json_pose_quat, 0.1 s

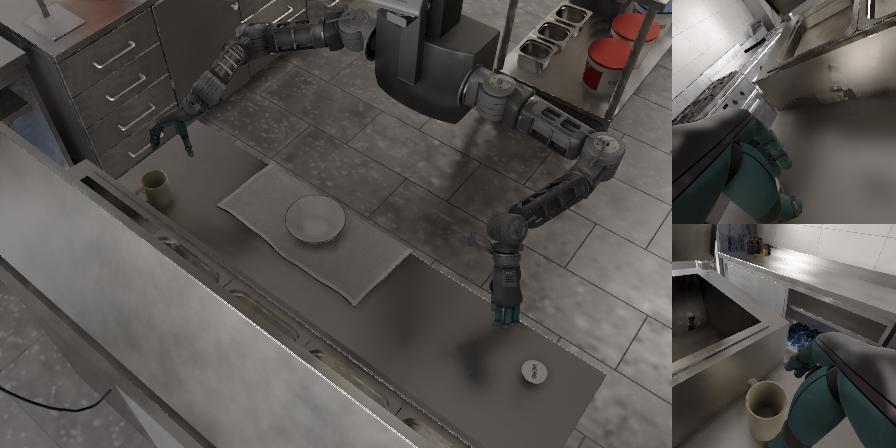R 670 -426 1065, 40 17 -90, 40 -91 1, 96, tips 15 -12 123, 21 106 124, 4 106 125, -13 107 122. L 526 575 1011, 10 8 -99, -75 -65 -13, 31, tips 15 -24 125, 21 -69 125, 4 -69 125, -13 -69 121. Camera 1386 809 2436, -46 -40 -79, -63 77 -2
{"right": {"position": [0.670, -0.426, 1.065], "rotation": [0.041, -0.953, -0.202, -0.220], "gripper": 0.096, "thumb": [0.015, -0.012, 0.123], "index": [0.021, 0.106, 0.124], "middle": [0.004, 0.106, 0.125], "ring": [-0.013, 0.107, 0.122]}, "left": {"position": [0.526, 0.575, 1.011], "rotation": [0.056, -0.908, 0.413, -0.031], "gripper": 0.031, "thumb": [0.015, -0.024, 0.125], "index": [0.021, -0.069, 0.125], "middle": [0.004, -0.069, 0.125], "ring": [-0.013, -0.069, 0.121]}}

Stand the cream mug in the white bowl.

{"right": {"position": [0.674, -0.452, 1.049], "rotation": [0.033, -0.960, -0.147, -0.235]}, "left": {"position": [0.529, 0.623, 1.015], "rotation": [0.035, -0.939, 0.341, -0.016], "index": [0.021, -0.070, 0.126], "ring": [-0.012, -0.069, 0.122]}}
